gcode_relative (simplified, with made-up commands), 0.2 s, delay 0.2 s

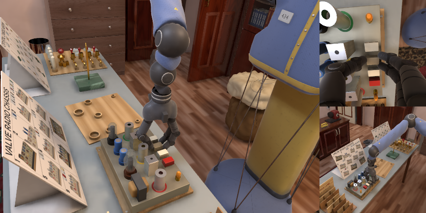R 765 69 82, -1 1 -100, -99 13 1, 27, tips 0 -26 176, 15 22 178, -15 25 178. Base. Camera 1089 616 651, -42 -72 -55, -89 46 8

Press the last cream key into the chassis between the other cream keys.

G91 G1 X-0.3 Y-0.1 Z0.3 A0.0 B0.0 C0.0 S33.8
M100 (thumb) 0.0 -1.4 0.2
M100 (index) 0.0 1.4 0.2
M100 (middle) 0.0 1.4 0.2
